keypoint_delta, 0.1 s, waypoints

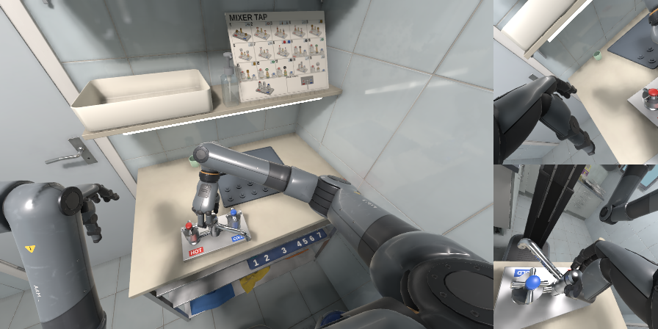R -118 546 326, 0 100 0, -28 0 -96, 33, tips 18 21 124, 26 70 124, 6 71 125, -13 42 57. L -368 409 249, 0 100 0, 26 0 -96, 96, tips 17 13 122, 29 -106 123, 6 -107 125, -18 -107 121. Base. Camera 681, 0 68 73, 100 0 0

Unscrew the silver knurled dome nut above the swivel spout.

R500500500517500506482500494t499494500i501509500m500507500r500499505 L501500501500500500499499500 B500500500
